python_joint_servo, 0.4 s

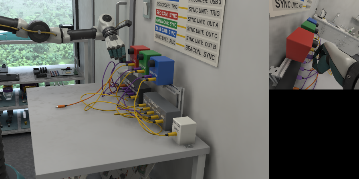R joints 72 10 25 -47 -88 103, 645 -483 162, 17 -27 -95, -33 -92 21, 0, tips 14 41 108, 18 56 110, 7 45 63, -10 43 56, -22 42 51. Torso joints 292. Base. Camera -35 -1671 494, 50 81 -31, 85 -52 3
arm.servo_j([1.264, 0.174, 0.430, -0.823, -1.541, 1.801])
arm.gripper.move(0.000)
arm.move_thumb(0.014, 0.041, 0.108)
arm.move_index(0.018, 0.056, 0.110)
arm.move_middle(0.007, 0.045, 0.063)
arm.move_ring(-0.010, 0.043, 0.056)
arm.move_little(-0.022, 0.042, 0.051)
torso.move(0.292)
base.move(0.000, 0.000, 0.000)

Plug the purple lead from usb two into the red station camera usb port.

arm.servo_j([1.228, 0.174, 0.507, -0.814, -1.549, 1.778])
arm.move_thumb(0.021, 0.065, 0.087)
arm.move_index(0.025, 0.028, 0.086)
arm.move_middle(0.007, 0.044, 0.063)
arm.move_little(-0.021, 0.041, 0.052)
base.move(0.000, 0.000, 0.002)
